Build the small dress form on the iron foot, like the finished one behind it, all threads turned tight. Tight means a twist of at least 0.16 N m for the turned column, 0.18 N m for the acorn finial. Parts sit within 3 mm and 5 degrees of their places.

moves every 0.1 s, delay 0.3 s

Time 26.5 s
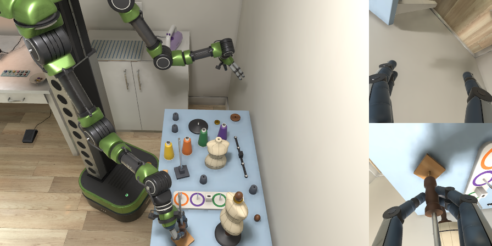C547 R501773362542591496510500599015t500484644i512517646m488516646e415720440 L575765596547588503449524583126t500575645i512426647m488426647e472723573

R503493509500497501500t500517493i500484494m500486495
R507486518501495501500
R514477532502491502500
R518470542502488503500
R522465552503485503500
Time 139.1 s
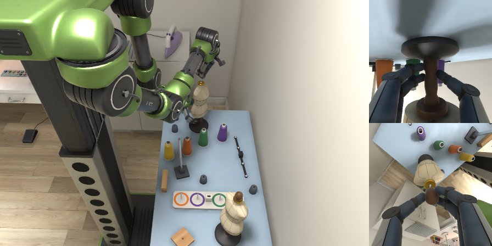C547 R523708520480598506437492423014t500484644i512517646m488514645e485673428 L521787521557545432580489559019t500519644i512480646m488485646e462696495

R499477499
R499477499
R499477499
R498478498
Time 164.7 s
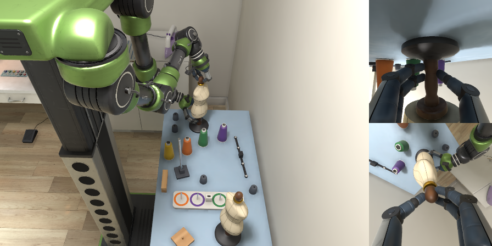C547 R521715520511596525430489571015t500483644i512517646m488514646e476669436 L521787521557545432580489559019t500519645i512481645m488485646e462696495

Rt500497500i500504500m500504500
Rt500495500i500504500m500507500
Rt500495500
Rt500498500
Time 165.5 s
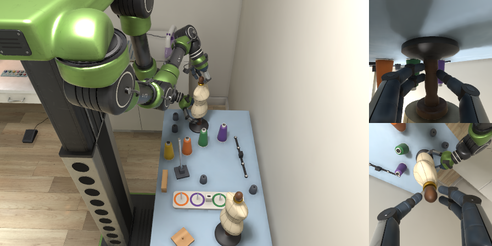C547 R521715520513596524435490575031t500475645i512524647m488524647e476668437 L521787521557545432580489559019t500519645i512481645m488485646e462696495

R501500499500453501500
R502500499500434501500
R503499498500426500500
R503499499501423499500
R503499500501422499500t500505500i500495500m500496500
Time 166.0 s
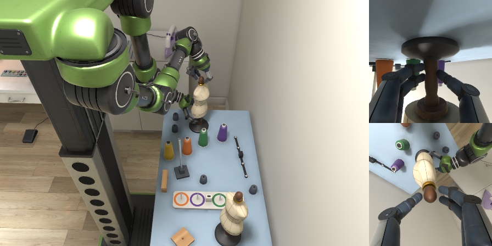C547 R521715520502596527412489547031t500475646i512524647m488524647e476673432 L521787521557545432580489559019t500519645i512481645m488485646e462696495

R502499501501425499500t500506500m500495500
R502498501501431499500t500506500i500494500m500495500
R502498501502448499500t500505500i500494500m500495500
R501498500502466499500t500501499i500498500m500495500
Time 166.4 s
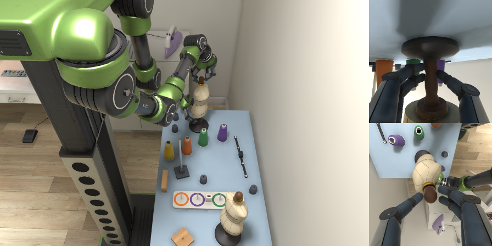C547 R521715520481596520406488467025t500479646i512520647m488521647e480676426 L521787521557545432580489559019t500519645i512481645m488485646e462696496

R500499499501486499500t500504498i500496498m500498499
R500499499501502499500t500510496i500491497m500495498
R499499498500523500500t500513495i500489496m500493497
R498499496500543500500i500488496m500491497
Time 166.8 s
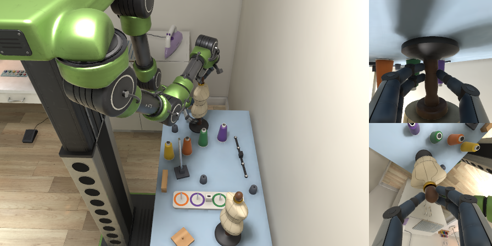C547 R522715521474596511430489429019t500482645i512519647m488517647e484675426 L521787521557545432580489559019t500519645i512481645m488485646e462696496

R497499495500560500500
R496498496500571499500t500512496
R496498497501576499500t500514494i500487495m500490496
R496498498501578498500t500515494i500486495m500489496
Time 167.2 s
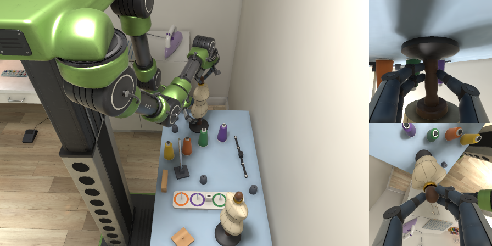C547 R522715520479596518411489457016t500484645i512518647m488517646e481676426 L521787521557545432580489559019t500519645i512481645m488485646e462696495

R496498498500575498500t500516493i500485494
R496498499500569498500
R497498499499553499500m500489496
R497498499499534499500t500512495i500489496m500491497
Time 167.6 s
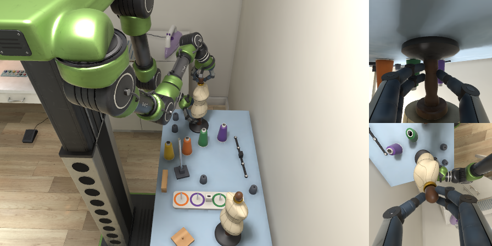C547 R521715520496596528404488526016t500484645i512517647m488517646e477676428 L521787521557545432580489559019t500519645i512481645m488485646e462696495

R498498498499515500500t500504499i500496499m500497499
R498498498500498500500t500499500i500501500m500501500
R499498499500477500500t500498500i500502500m500502500 Lt500475489i500522491
R500499499500457500500t500498499i500504500m500504500
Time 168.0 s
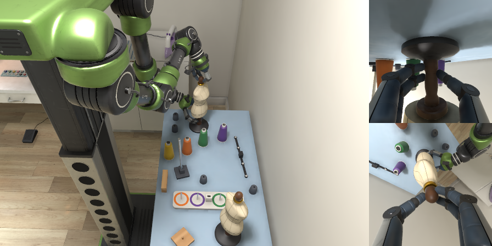C547 R521715520512596525432490572016t500483645i512517647m488516646e476669436 L521787521557545432580489559019t500519645i512481645m488485646e462696495

R501499499500440500500t500497499i500504500m500505500
R502499499500430500500t500496500i500505500m500505500
R503499500500424500500t500496500i500503500
R503499500500423499500t500502501i500495500m500496501
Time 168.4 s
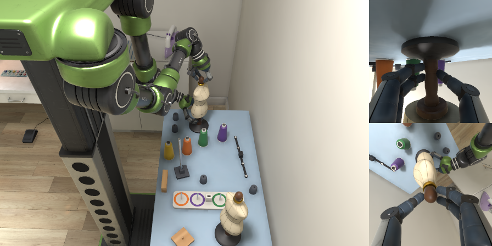C547 R521715520505596527416489553023t500479645i512520647m488519646e476671434 L521787521557545432580489559019t500519645i512481645m488485646e462696495

R503499501501425499500i500495500m500496501
R503498501502432499500t500504500i500494500m500496500
R502498501502448499500t500505500i500495500m500494500
R501498500502466499500t500501500i500499500m500499500
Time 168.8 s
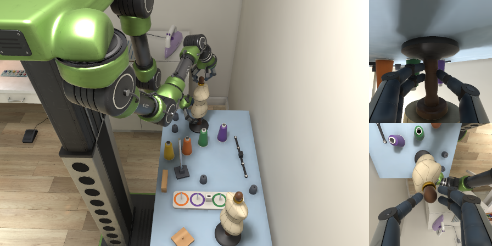C547 R521715520483596521403488477026t500477645i512521647m488521647e479676427 L521787521557545432580489559019t500519645i512481645m488485646e462696496

R500499500501485499500t500505498i500495498m500496498
R500499499500502500500t500512495i500489496m500491496
R499499498500523500500t500514494i500487495m500488496
R498499496500543500500t500515493i500485494m500487495
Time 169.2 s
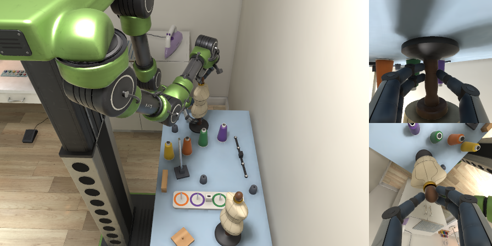C547 R522715521475596511431490429019t500481645i512519647m488518647e484675426 L521787521557545432580489559019t500519645i512481645m488485646e462696496

R497498496500560499500i500485494m500487495
R497498496500571499500t500513495i500487495m500488496
R496498497501576499500t500515494i500486495m500487496
R496498497501578498500t500517493i500484494m500486495
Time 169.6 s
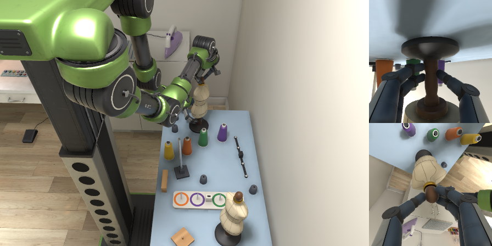C547 R522715520479596518411489457016t500483644i512517646m488516646e481676426 L521787521557545432580489559019t500519645i512481645m488485646e462696495

R496498498501575498500
R496498499500569498500
R497498499499553499500
R497497499499535499500t500513495i500488496m500490496
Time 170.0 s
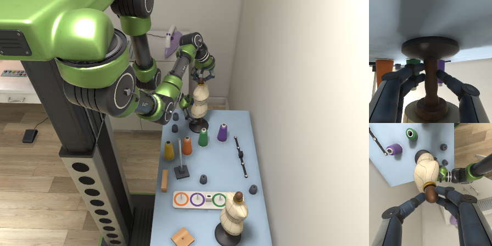C547 R521715520496596528404488526015t500483644i512517646m488515646e477676428 L521787521557545432580489559019t500519645i512481645m488485646e462696495

Rt500505499i500496499m500496499
R498497499500508500500t500499500i500501500m500501500
Rt500498500i500502500m500502500
R498498499t500498499i500503500m500503500
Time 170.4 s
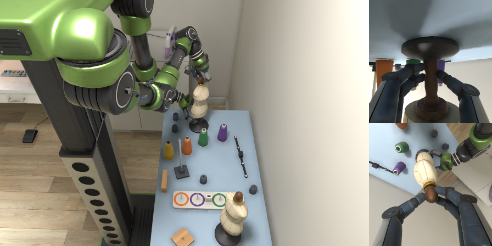C547 R521715520513596525433490574016t500483645i512517646m488516646e476669437 L521787521557545432580489559019t500519645i512481645m488485646e462696495

Rt500497499i500504500m500504500
Rm500504500
hold
Ri500502500m500503500
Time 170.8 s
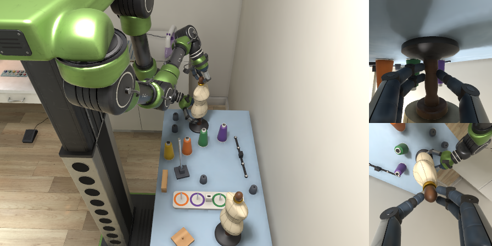C547 R521715520513596524435490575023t500479644i512520647m488519646e476668437 L521787521557545432580489559019t500519645i512481645m488485646e462696495

Rt500499501
Rt500498501m500502500
Ri500501500
Rm500501500
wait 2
R500500499500477500500
R501500499500453500500
R502500498500433500500
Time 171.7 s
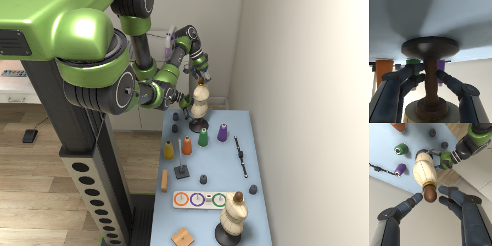C547 R521715520513596524435490575031t500476645i512524647m488523646e476668437 L521787521557545432580489559019t500519645i512481645m488485646e462696495

R503499498500425499500
R503499498500423499500
R503499500501423499500t500503501i500495500m500496501
R503499501501425499500t500509501m500496501
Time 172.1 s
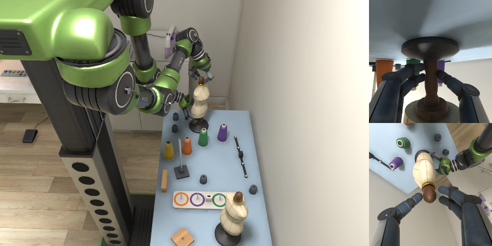C547 R521715520499596527408488538031t500476645i512524647m488524646e477674430 L521787521557545432580489559019t500519645i512481645m488485646e462696495

R503498502502431499500t500504500i500495500m500495500
R502498501502448499500t500506500i500495500m500494500
R501498500502466499500t500504499i500497499m500496499
R500499499501486499500t500511496i500491497m500492497
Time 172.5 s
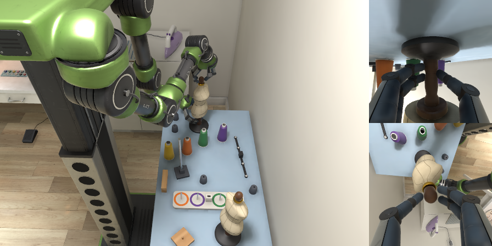C547 R521715520479596518410488458023t500480646i512520647m488521647e482676426 L521787521557545432580489559019t500519645i512481645m488485646e462696496

R499499498500502500500t500514494i500489496m500490496
R499499497500523500500t500511495i500490496m500492496
R498498496500543500500t500510496m500492497
R497498496500560499500i500491497
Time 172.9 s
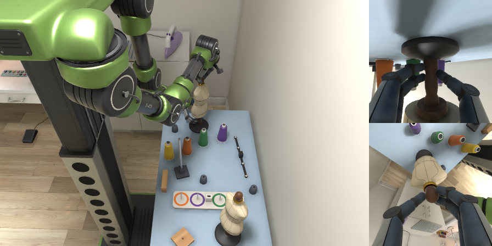C547 R522715521475596511431490429018t500483645i512519647m488517647e484675426 L521787521557545432580489559019t500519645i512481645m488485646e462696496

R496498496500571499500t500512495i500490497m500491497
R496498497501576499500t500514494i500488496m500489496
R496498498501578499500t500516493i500486495m500487495
R496498499500575498500t500517493
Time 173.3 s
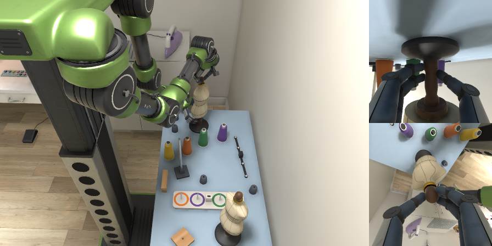C547 R522715520481596520407489465016t500484645i512518646m488517646e479677426 L521787521557545432580489559019t500519645i512481645m488485646e462696495

R497498499500569498500m500487495
R497497498499553498500
R497497498499534499500t500513494i500489496m500490496
R498497498499515500500t500504498i500496499m500497499
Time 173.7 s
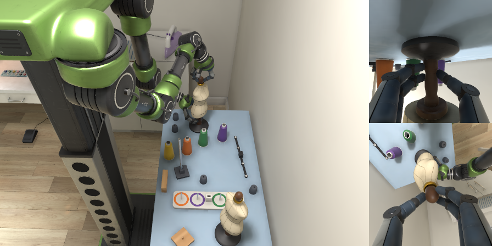C547 R521715520499596528407488535016t500484645i512518646m488517646e477674430 L521787521557545432580489559019t500519645i512481645m488485646e462696496

R498497499500499500500t500499500i500501500m500501500
R499498499500477500500t500499500i500502500m500502500
R500498499500457500500t500498500i500504500m500504500
R501499499500439500500t500497500i500504500m500505500
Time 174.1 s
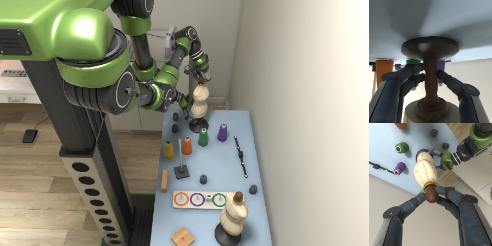C547 R522715520512596525433490573017t500483645i512518646m488517646e476669436 L521787521557545432580489559019t500519645i512481645m488485646e462696495

R502499499500429500500t500495500m500505500
R503500500500424500500t500495500i500502500
R503500500500423499500t500504500i500496500m500496500
R503499501501426499500t500504500i500495500m500496500
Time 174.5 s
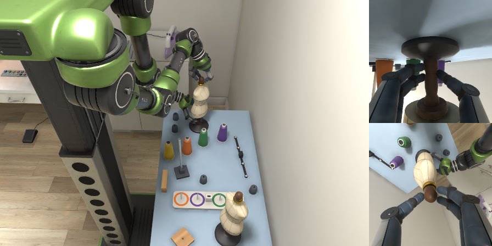C547 R521715520500596527408489537026t500478645i512522647m488521646e477675430 L521787521557545432580489559019t500519645i512481645m488485646e462696496

R502498501501432499500t500505500i500495500
R502498501502448499500t500505500i500495500m500496500
R501498500502466499500i500499500
R500499499501485500500t500501500m500496500
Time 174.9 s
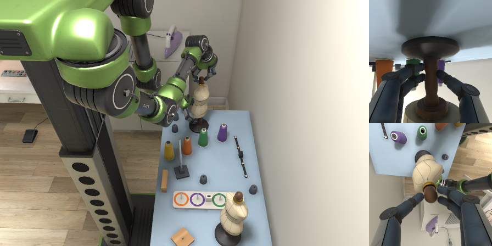C547 R521715520481596520406488467024t500479645i512520647m488520646e480676426 L521787521557545432580489559019t500519645i512481645m488485646e462696496

R499499499501502500500t500506497i500492497m500496498
R499499497500523500500t500512495i500487496m500491497
R498499496500543500500t500513495i500487496
R497499496500560499500i500488496m500491497
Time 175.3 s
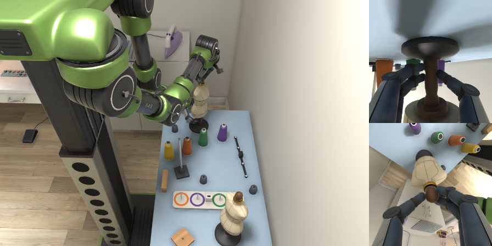C547 R522715521475596511431490429019t500482646i512520647m488518647e484675426 L521787521557545432580489559019t500519645i512481645m488485646e462696496

R497499496500571499500t500513494i500488495m500490496 Lt500474488i500521491
R496498497500576499500t500515494i500486495m500489496
R496498497501578499500t500517493i500485495m500488496
R496498498500575498500t500519492i500484494m500487495
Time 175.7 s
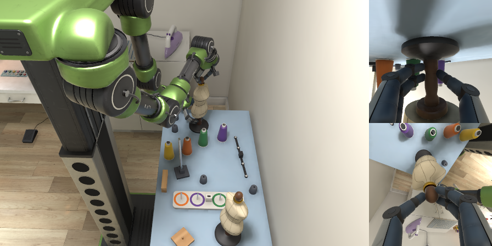C547 R522715520479596518411489457016t500483645i512517647m488517646e481677425 L521787521557545432580489559019t500519645i512481645m488485646e462696495

R496498499500569498500
R497498499499553498500t500518492
R497498499499535499500t500514494i500488495m500490496
Rt500505498i500496499m500497499
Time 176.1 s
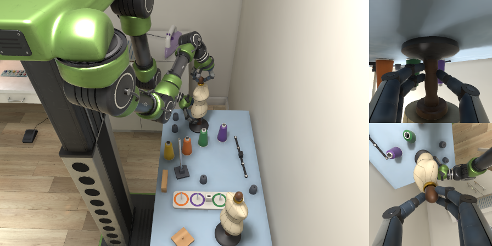C547 R521715520501596528411488544015t500484644i512517647m488516646e476673432 L521787521557545432580489559019t500519645i512481645m488485646e462696496

R498498499500508500500t500499500i500501500m500501500
Rt500498500i500502500m500502500
R498498499t500498500i500504500m500503500
Rt500497500i500504500m500504500
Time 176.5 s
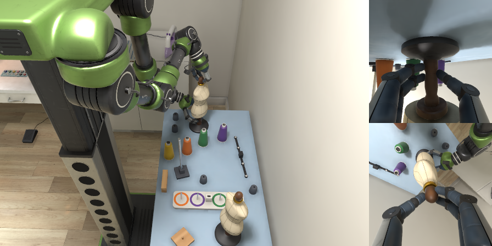C547 R521715520513596525433490574016t500483645i512517646m488516646e476669437 L521787521557545432580489559019t500519645i512481645m488485646e462696495

Rt500495500i500505500m500505500
Ri500503500m500504501
hold
hold
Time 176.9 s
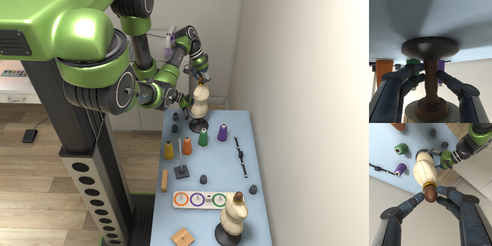C547 R521715520513596524435490575025t500479645i512522647m488520646e476668437 L521787521557545432580489559019t500519645i512481645m488485646e462696495

Rm500501500
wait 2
R500499499500477500500
R501499499500453500500
R502500499500433500500
R503500498500425500500
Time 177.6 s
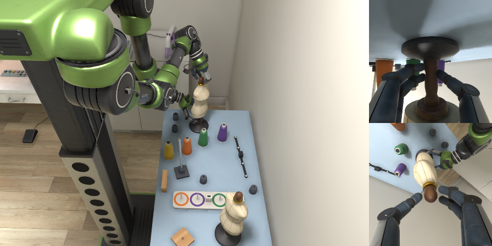C547 R521715520513596524435490575031t500475645i512524647m488524647e476668437 L521787521557545432580489559019t500519645i512481645m488485646e462696495

R503499498500423499500
R503499500501423499500t500503500i500496500m500496500
R502499501501425499500t500509500i500495500m500495500
R502498502501431499500t500504500i500495500m500495500
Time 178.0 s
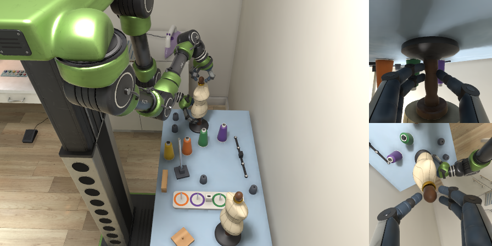C547 R521715520493596527402488518031t500475645i512524647m488524647e478676428 L521787521557545432580489559019t500519645i512481645m488485646e462696496

R502498501502448499500t500504500i500495500m500495500
R501498500502467499500t500499500i500495500m500495500
R500499499501486499500t500506498i500494498m500496498
R500499498501502499500t500512496i500490496m500492497
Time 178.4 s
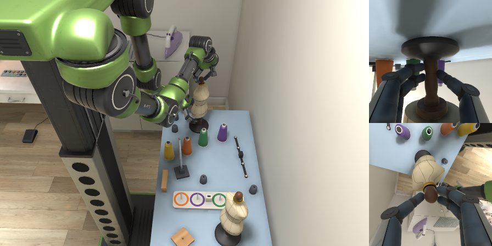C547 R521715521476596514418488443021t500480645i512520647m488519647e483675426 L521787521557545432580489559019t500519645i512481645m488485646e462696496

R499499497500523500500t500517493i500486494m500488495
R498499496500543500500t500517492i500484493m500487494
R497498496500560500500m500486494
R497498496500570499500t500518492i500483493m500485494
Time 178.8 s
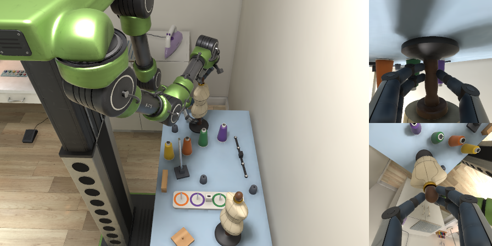C547 R522715521475596511430490429017t500483645i512518647m488517646e484675426 L521787521557545432580489559019t500519645i512481645m488485646e462696496

R497498497500576499500i500484494
R496498498501578498500
R496498499501576498500
R496497499500569498500
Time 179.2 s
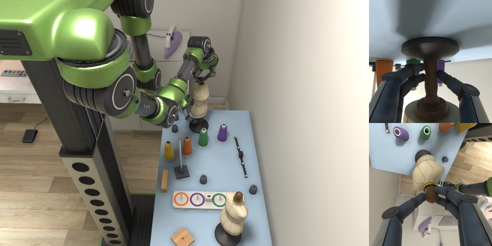C547 R522716520483596522404488475015t500484644i512517646m488516645e479677426 L521787521557545432580489559019t500519645i512481645m488485646e462696495

R497497498500553498500
R498497498499534499500t500514495i500488496m500489497
R498497498500515499500t500505499i500496499m500496499
R499497499500498500500t500499500i500501500m500501500
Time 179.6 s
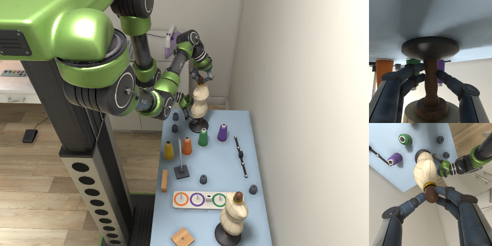C547 R521716520507596527420489559015t500484644i512517646m488516645e476671434 L521787521557545432580489559019t500519645i512481645m488485646e462696495

R499498499500477500500t500499500i500502500m500502500
R500499499500457501500t500498499i500503499m500503499
R501500499500440501500t500498499i500504500m500504500
R502500499500429500500t500498499i500503500
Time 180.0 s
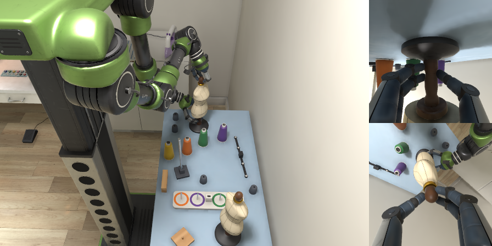C547 R522715520512596525431490572019t500481645i512519647m488517646e476670436 L521787521557545432580489559019t500519645i512481645m488485646e462696495

R503499500500424499500
R503499500500423499500t500501501i500496500m500498501
R502499501501425499500m500497500
R502498501501431499500t500502501i500496500m500496500
